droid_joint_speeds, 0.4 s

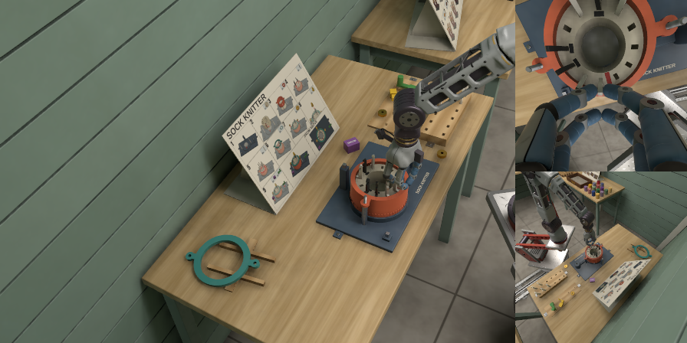R joints 14 5 128 0 46 126, 678 -94 150, 0 0 -100, -78 -63 0, 6, tips 19 -12 145, 18 10 146, -18 8 145, -18 -8 145. Torso joints 312. Camera 1029 940 1335, 2 -69 -72, -99 8 -10

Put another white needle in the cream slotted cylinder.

[0.00, -0.02, -0.02, 0.00, 0.04, 0.00, 0.91, 0.000, 0.000, 0.000, 0.000, 0.004, 0.002, 0.000, 0.012, 0.002, 0.000, -0.012, 0.002, 0.000]
